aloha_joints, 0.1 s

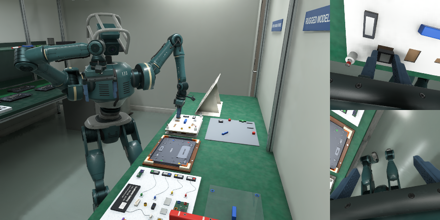R joints 130 37 -100 103 -56 97 -115, 392 -140 344, 0 0 -100, 0 -100 0, 110. L joints 9 138 -83 137 -69 20 31, 77 458 58, -8 -8 -99, 71 -70 0, 30. Torso joints 366. Base. Camera 1384 -361 616, -83 45 -32, 48 88 0
[0.164, 2.406, -1.442, 2.393, -1.211, 0.343, 0.540, 0.27, 2.265, 0.652, -1.749, 1.795, -0.983, 1.698, -2.011, 1.00, 0.366, 0.000, 0.000, 0.000]

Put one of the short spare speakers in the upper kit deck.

[0.169, 2.400, -1.446, 2.385, -1.208, 0.347, 0.532, 0.00, 2.265, 0.651, -1.749, 1.794, -0.983, 1.698, -2.011, 1.00, 0.366, 0.000, 0.000, 0.000]
